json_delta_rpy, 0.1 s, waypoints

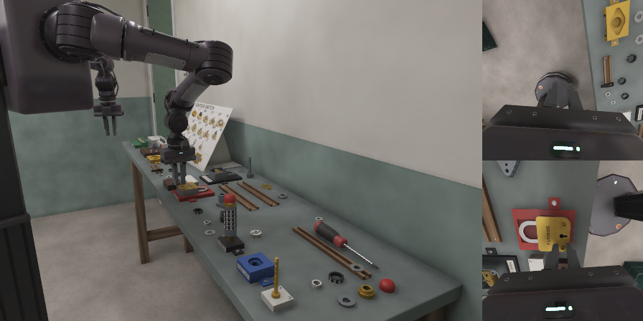R 398 -87 49, 0 0 -100, -97 24 0, 15. L 381 362 171, 0 0 -100, 77 -64 0, 18. Base. Camera -245 -999 411, 70 67 -26, 69 -72 -1

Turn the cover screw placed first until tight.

{"right": {"position": {"x": 0.4, "y": 1.6, "z": 0.6}, "rotation": {"roll": 0.0, "pitch": 0.2, "yaw": 53.6}}, "left": {"position": {"x": 0.0, "y": 0.2, "z": 0.2}}, "base": {"forward": -0.2, "left": -0.7, "turn_left": 0.0}}
